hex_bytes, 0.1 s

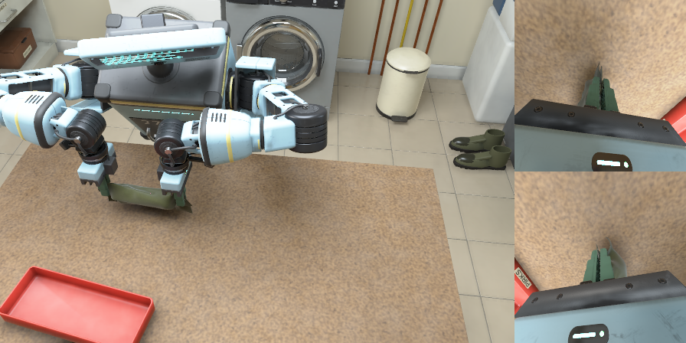R -393 914 851, 0 100 0, 17 0 99, 3. L -192 915 819, 0 100 0, -16 0 -99, 5. Base. Camera 995, 0 70 71, 100 -1 0

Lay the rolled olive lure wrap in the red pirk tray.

7FF8007BD800800800FFF7F78077B17F980080DF4F800800800
